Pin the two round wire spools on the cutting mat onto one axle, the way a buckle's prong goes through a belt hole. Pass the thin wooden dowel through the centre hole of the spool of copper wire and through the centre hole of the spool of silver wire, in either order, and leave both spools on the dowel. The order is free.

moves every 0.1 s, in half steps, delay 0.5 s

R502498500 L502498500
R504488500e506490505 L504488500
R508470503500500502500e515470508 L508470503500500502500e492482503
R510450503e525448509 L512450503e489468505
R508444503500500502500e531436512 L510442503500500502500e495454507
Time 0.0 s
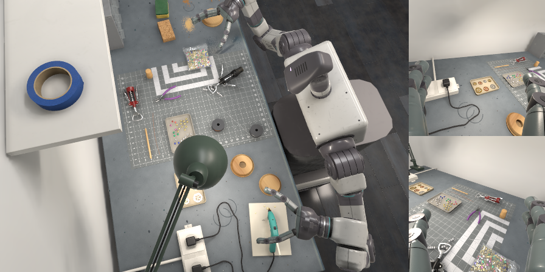C571 R507745448430527434430488570126t500425646i512574647m488574647e583816499 L551731270405524520518489598126t500575645i512426647m488426647e652798248

R504446500e531434514 L504446500e502448504
R498454500e529436513 L496454500e506450505
R494470499500500498500e532448506 L494470497500500498500e511460511
R494488499e534462502 L494488497e512476516
R498500500500500498500e522482501 L496500500500500498500e507492511
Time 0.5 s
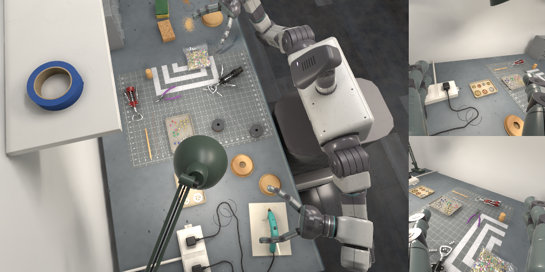C571 R508738449429526434430487570126t500425646i512574647m488574647e585809500 L552724270405523520518490598126t500575645i512426647m488426647e650795248

R498504500e506496503
L500498500
hold
hold
hold
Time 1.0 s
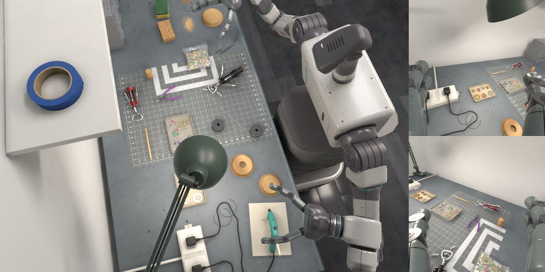C571 R508730448430527434430488570126t500425646i512574647m488574647e594795503 L551716270405524521518489598126t500575645i512426647m488426647e652783251

hold
L502496500
hold
hold
hold
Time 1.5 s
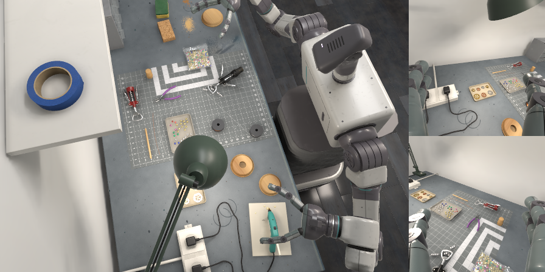C571 R507730448430527434430488570126t500425646i512574647m488574647e594794503 L551717270405524520518489598126t500575645i512426647m488426647e652784251

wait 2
R502498498 L502498502t500499500i500501500m500501500
R493504489504500500500t500506500i500494500m500494500 L498506514498502498500t500494500i500506500m500506500
R485514476510500499500t500512500i500489500m500489500 L495516528494504495500t500488500i500512500m500512500
R472522463516498498500t500511500i500489500m500489500 L489524543491506493500t500488500i500512500m500512500
R465530452521496496500t500509499i500490499m500490499 L486532555489508491500t500490500i500511500m500511500
R457536439527494495500t500507500i500489500m500489500 L484542567487512486500t500493500i500511500m500511500
R452540430531492495500t500506500i500489500m500489500 L481548574486514484500t500495500i500511500m500511500
R448542426535490494500t500506500i500488500m500488500 L481550580484516484500t500495500i500511500m500511500
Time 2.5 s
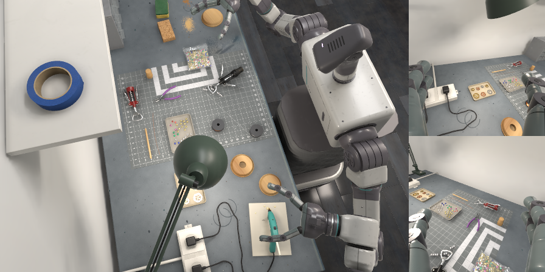C571 R507731447430528434429487570126t500426646i512572647m488572647e594794503 L551717271405525521519490598126t500573646i512428647m488428647e652784251

R452542430533490494500t500506499i500489498m500489498 L481548576484516484500t500494500i500504500m500504500
R462534445527492495500t500507500i500489494m500489494 L485540563485514486500t500493500i500504500m500504500
R472524463521494496500t500508500i500488488m500488488e456406517 L489528547489512489500t500494500i500500499m500500499
R479516471516494498500t500509499i500487486m500487486e456446499 L493520540493512491500t500497500i500506500m500506500
R481514474514494498500t500509495i500489490m500489490e450484482 L494520538493510493500t500501500i500502500m500502500
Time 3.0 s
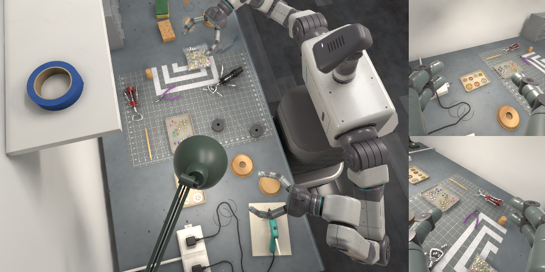C571 R495742431435546440425474561093t500442646i512553647m488553647e586780512 L546729288411539526528499596092t500557646i512448647m488448647e653778248

R479518471515494496500t500509492i500490495m500490495 L492524537491510493500t500497499i500501500m500501500
R476518465517494496500t500509488i500490498m500490498 L489524541491512491500t500491500i500506500m500506500
R476520463517492496500t500512488i500494499m500494499 L489524545491514491500t500498500i500499500m500499500
R476520463517492496500t500510492i500494500m500494500 L489526543491512491500t500499500
R478518465517492496500t500508496i500496500m500496500 L491526541491512491500t500502500
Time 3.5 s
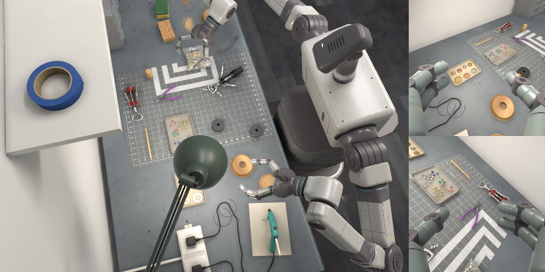C571 R486750419441561448420465549061t500454645i512532634m488532634e572754519 L542739303420551531539505592079t500550646i512454647m488454647e651764240

R478516467517492496500t500506499 L491524539493512491500
R478518467517492496500t500505500 L491522539493512491500
R478520465517492494500t500507500 L489524543493514491500
R469526454521488492500t500503499i500498499m500498499 L483534556491518489500
R459534441527484489500t500501500i500499500m500499500 L480546572487524486500e390404542
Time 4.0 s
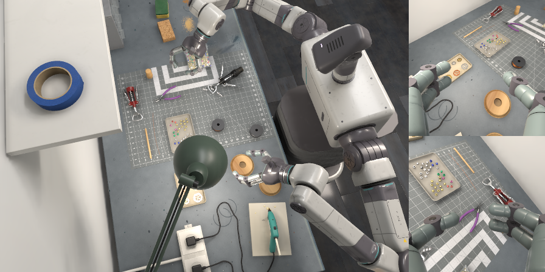C571 R480756411447570453416462539036t500469631i512522631m488522631e556760508 L539746313427560534548509587074t500546646i512456647m488456647e650737234

R451540434530482487500t500500499 L476552584488526484500e370428545
R451542434530482487500t500504499i500497499m500497499 L476552584490526485500e369450549
R452542430530480487500t500501500i500500499m500500499 L478552586490528485500
R450540430528480487500t500502501i500501500m500501500 L480552584490528485500
R450542428526480487500t500500501 L480552584492526485500e372520544
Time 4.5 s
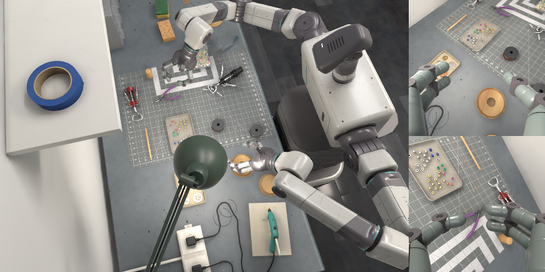C571 R472764399456582463410462523024t500478629i512519630m488519630e542762494 L535755326440571537561511579075t500547646i512454647m488454647e642698241

R448546428526480487500 L478550582493524487500e378554530
R450548428524482487500 L479550576495522487500e386572527
R451548432520482486500 L482550570495520489500e397590522
R462540447515486490500 L485542559497516492500
R473536459511488491500 L491538547499514494500e432638498
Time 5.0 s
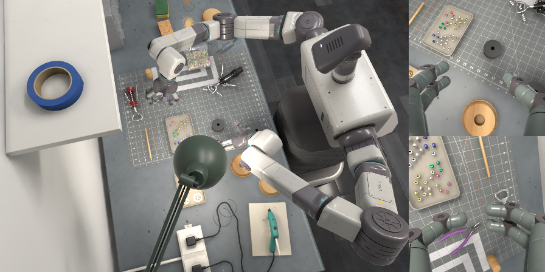C571 R458776381473594480404472497021t500480629i512518630m488518630e526757467 L528771348461583541579508560076t500547646i512454647m488454647e608684256

R481526472 L494526534e453648485
R488520483502498500500 L494518515500500500500e473616493
L499508510e486560500
R502498498 Le494526503
hold
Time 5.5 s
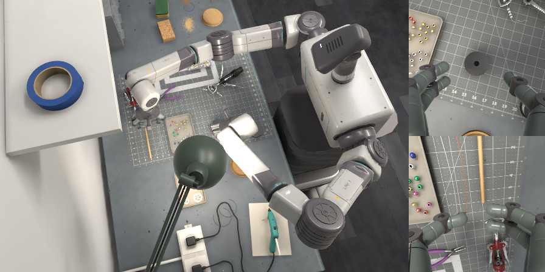C571 R446789365488599496403487477022t500480630i512519630m488519630e521746434 L523784367478588542590501545076t500547646i512454647m488454647e581700263

hold
hold
hold
R506496503
R507492505 L504494502
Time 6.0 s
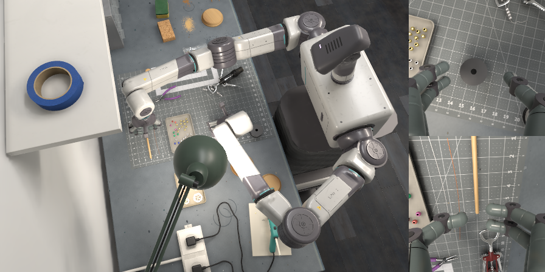C571 R443793361489599497404489475022t500480630i512519630m488519630e523742423 L522788370479588543590500543076t500547646i512454647m488454647e574723261

hold
hold
hold
R498510504t500501500 L498512502t500497500i500504500m500504500e494540501
R491520507t500503499i500498500m500498500 L498516502t500498500i500502500m500502500e494546501
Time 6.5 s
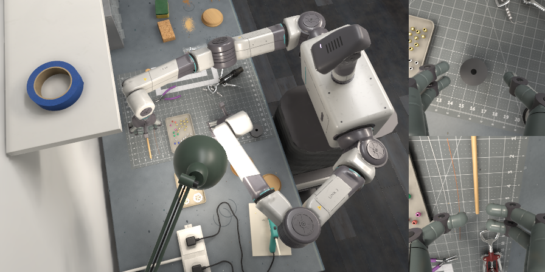C571 R443793361489599497404489475022t500480630i512519630m488519630e523742423 L522788370479588543590500543076t500547646i512454647m488454647e574723261

R493518507t500502500 Lt500493500i500505500m500505500
Rt500502499 L500496502t500500499i500501500m500501500
Rt500500501 Lt500496500i500504500m500504500
Rt500501500i500499500m500499500 Lt500501500i500501500m500501500
Rt500500501
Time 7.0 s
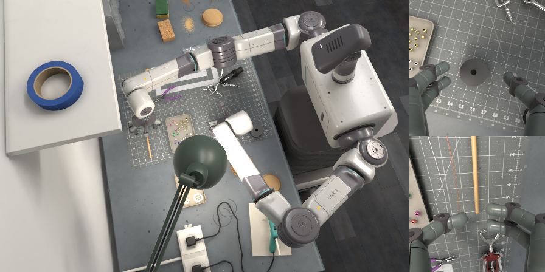C571 R443794362489599497404488475022t500480630i512519630m488519630e523743424 L522789371479588543590500543073t500546646i512455647m488455647e574725261

R504498502 Lt500501500
R504494502 L502494500
R506490503e494510497 Le494512497
Re485526506 Le491522495
R504500502500502500500i500501500e479538510 Le485532494
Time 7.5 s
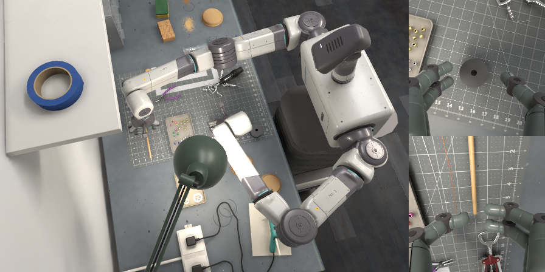C571 R442796362489599497404489475018t500482630i512517630m488517630e523743422 L522790371479588543590501543066t500542646i512459647m488459647e574728261

R500496502m500501500e479534508 Le485530494
R504496502e481530504 L502494500e487528494
R506494503e488522501 L504496502e488524497
Rt500500499e495508491
R504494502
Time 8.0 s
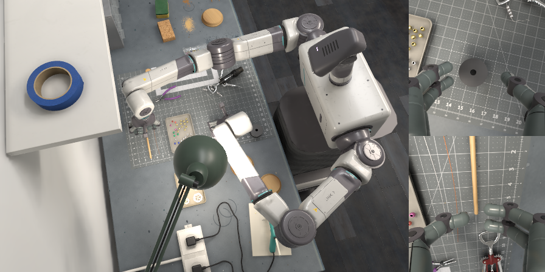C571 R442796362489599497404488475017t500482630i512516630m488516630e522746424 L522790371479588543590500543067t500543646i512459647m488459647e573730261

hold
L502500500
hold
hold
R502512502 L498510502502502500500e498506500
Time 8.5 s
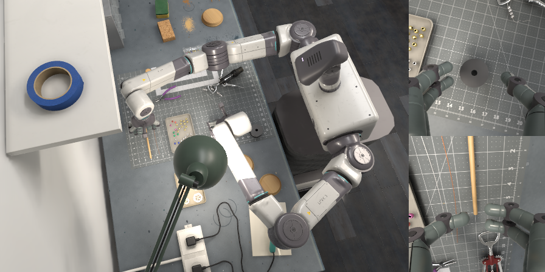C571 R442796362489599497404488476018t500482630i512517630m488517630e517754428 L522790371479588542590501543067t500543646i512459647m488459647e570736259

R500530502500500498500 L496526502506504501500e500502500
R500546504 L494542501506506503500e500502498
R500544502 L494546501506504503500e500500500
R502534502 L498540502e498502504
R504520502 L502526502502502500500t500498500i500502500m500502500e495498507
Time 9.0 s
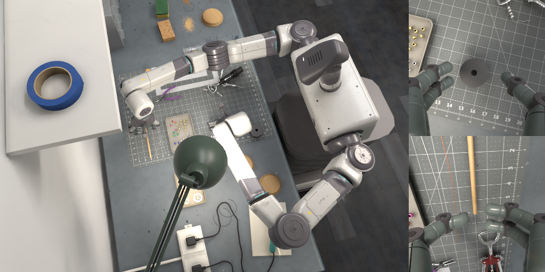C571 R441796362489599497404488476018t500482629i512517630m488517630e517753427 L522790371479588543590500543067t500543646i512459647m488459647e570735259

R504516500 L504520502e495498506
R504514502 L502516500t500494500i500505500m500505500e495498506
R502506500 L500510500t500499500i500501500m500501500
Rt500499501 Lt500495500i500504500m500504500
Rt500499502 Lt500501500i500499500m500501500
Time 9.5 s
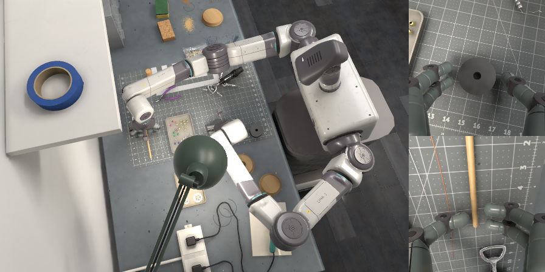C571 R441806362490599497404489476018t500482629i512517630m488517630e518757427 L520801371480586547592500540067t500543646i512459647m488459647e570734259

Lt500499500i500502500
Rt500498503 Lt500495500i500505500m500505501
Lt500495500m500505501
Rt500498503 Lt500495500i500505500
Rt500498504 Lt500495500i500505500
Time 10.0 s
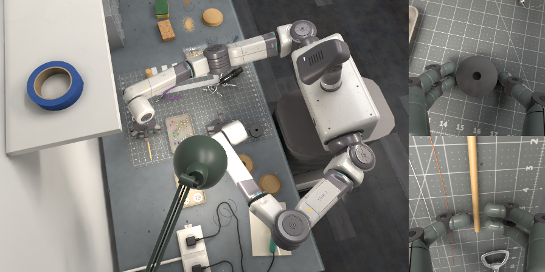C571 R441809362490599497404489476017t500483628i512517630m488517630e518758426 L520803371479586547592500539059t500538646i512463647m488461646e570732260

Lt500500499i500501500
Rt500497504
Rt500497504 Lm500505500
hold
hold
Rt500497504 Lt500498500i500502499m500502500
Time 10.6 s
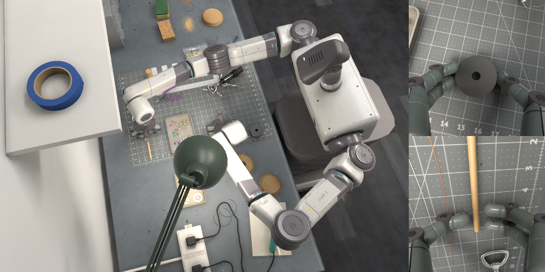C571 R441808362490599497404490476017t500483628i512517630m488517630e518758426 L520803371479586547592501539052t500534646i512466647m488462646e570732260

Lt500493500i500506499m500505500
Lt500488498i500509498m500509499
Lt500488498i500510498m500511499
Lt500489498i500512498m500512499
Rt500496503 Li500514498
Lt500490498
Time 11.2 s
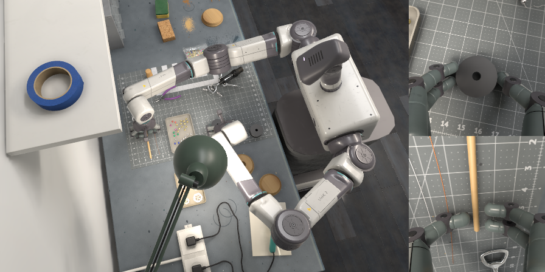C571 R441808362490599497404490476018t500483629i512517630m488517630e518758426 L520803371479586547592501539053t500535645i512467647m488463646e570732260

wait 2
Rt500502501i500496500m500496500
Rt500504500i500495500m500495500
hold
Ri500495500m500495500
Rt500502501i500495500m500495500
Rt500502501i500495500m500495500
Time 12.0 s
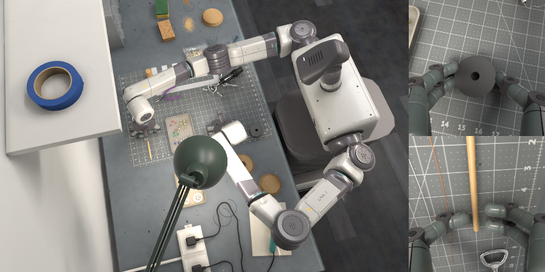C571 R441808362490599497404490476018t500482629i512517630m488517630e518758426 L520803371479586547592501539049t500532645i512466647m488465646e570732260

Rt500503501i500495500m500495500
Ri500495500m500495500
Rt500499501i500500499m500500499
Rt500501500i500499499m500499499
R502502504t500501499i500499498m500499498
